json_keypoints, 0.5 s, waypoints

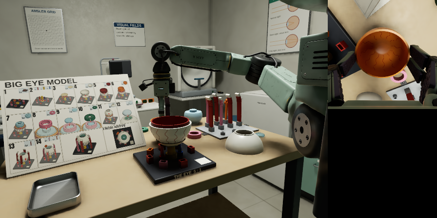R 668 226 92, 1 0 -100, 94 -35 0, 99. Base. Camera -59 412 282, 95 -25 -20, -26 -96 -4
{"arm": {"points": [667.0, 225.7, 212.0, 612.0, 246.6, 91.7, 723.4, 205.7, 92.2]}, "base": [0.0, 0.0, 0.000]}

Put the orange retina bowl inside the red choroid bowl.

{"arm": {"points": [578.6, 234.9, 331.8, 529.0, 257.5, 211.6, 632.2, 219.5, 212.2]}, "base": [0.0, 0.1, 0.000]}
